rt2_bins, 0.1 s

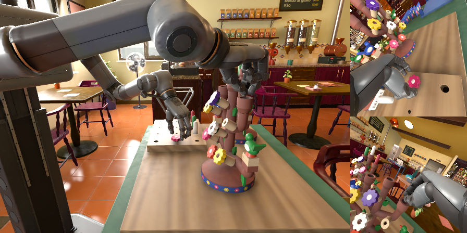R 785 39 292, 19 50 -84, 62 61 50, 0, tips 16 41 123, 24 52 125, 6 50 124, -13 42 61. L 537 216 73, 2 2 -100, -91 41 -1, 50, tips 17 -14 123, 27 -81 125, 6 -80 124, -13 -41 66. Base. Camera 825 -409 369, -41 86 -31, 91 42 -2

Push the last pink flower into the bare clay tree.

0 128 128 128 128 128 128 255 128 128 128 128 128 128 128 128 128 128 128 128 128 128 124 128 128 128 143 128 128 128 128 129 128 128 129 128 128 128 128 128 128 128
